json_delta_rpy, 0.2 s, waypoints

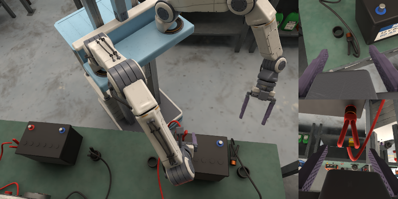R 712 -126 307, -49 49 -72, -71 -70 0, 80. L 834 176 228, 36 -60 -72, -86 -51 0, 80. Camera 901 -328 1079, -45 23 -87, 61 79 -11

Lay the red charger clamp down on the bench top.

{"right": {"position": {"x": -10.8, "y": 10.0, "z": -15.4}}}
